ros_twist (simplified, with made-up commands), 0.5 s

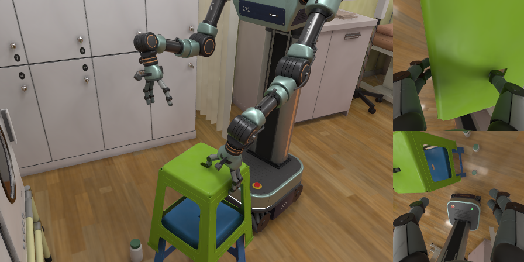R 548 -141 766, 0 30 -95, 0 -95 -30, 115, tips 0 -67 146, 12 65 147, -12 65 147. L 595 243 627, 4 -28 -96, 9 -96 28, 100, tips 0 60 145, 12 -57 146, -12 -57 147. Camera 1310 834 1391, -60 -60 -53, -72 70 3

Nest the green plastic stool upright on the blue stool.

right_twist: {linear: {x: 0.000, y: -0.001, z: -0.089}, angular: {x: 0.00, y: 0.00, z: 0.00}}
right_gripper: {position: 0.115}
right_thumb: {thumb_x: 0.000, thumb_y: 0.000, thumb_z: 0.000}
right_index: {index_x: 0.000, index_y: 0.000, index_z: 0.000}
right_middle: {middle_x: 0.000, middle_y: 0.000, middle_z: 0.000}
left_twist: {linear: {x: 0.000, y: 0.000, z: -0.087}, angular: {x: 0.00, y: 0.00, z: 0.00}}
left_gripper: {position: 0.085}
left_thumb: {thumb_x: 0.000, thumb_y: 0.000, thumb_z: 0.000}
left_index: {index_x: 0.000, index_y: 0.000, index_z: 0.000}
left_middle: {middle_x: 0.000, middle_y: 0.000, middle_z: 0.000}
